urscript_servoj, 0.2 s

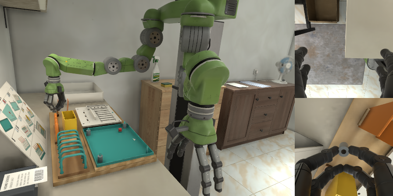R joints 6 22 51 25 139 121 -77, 625 -249 877, 1 0 -100, -86 -50 -1, 13, tips 18 -15 146, 18 15 146, -18 5 142, -18 -7 143. L joints 55 -7 84 37 63 -152 99, 340 560 963, 0 0 -100, 0 -100 0, 126, tips 18 74 147, 18 -74 147, -18 -74 147, -18 74 147. Torso joints 706. Base. Camera 653 882 1274, -45 -85 -28, -89 45 7
servoj([0.0964, 0.3894, 0.8819, 0.4436, 2.4220, 2.1059, -1.3437]) # right
rq_move(228) # right
set_thumb([0.018, -0.015, 0.146]) # right
set_index([0.018, 0.015, 0.146]) # right
set_middle([-0.018, 0.005, 0.142]) # right
set_ring([-0.018, -0.007, 0.143]) # right
servoj([0.9541, -0.1258, 1.4721, 0.6491, 1.1070, -2.6503, 1.7229]) # left
rq_move(0) # left
set_thumb([0.018, 0.074, 0.147]) # left
set_index([0.018, -0.074, 0.147]) # left
set_middle([-0.018, -0.074, 0.147]) # left
set_ring([-0.018, 0.074, 0.147]) # left
set_torso([0.706])
set_base([0.000, 0.000, 0.0000])

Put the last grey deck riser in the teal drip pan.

servoj([0.0462, 0.2865, 1.0761, 0.4466, 2.3163, 2.2742, -1.4072]) # right
rq_move(255) # right
set_thumb([0.019, -0.004, 0.142]) # right
set_index([0.018, -0.001, 0.140]) # right
set_middle([-0.018, -0.003, 0.139]) # right
set_ring([-0.018, -0.001, 0.141]) # right
set_base([0.000, 0.000, 0.0001])
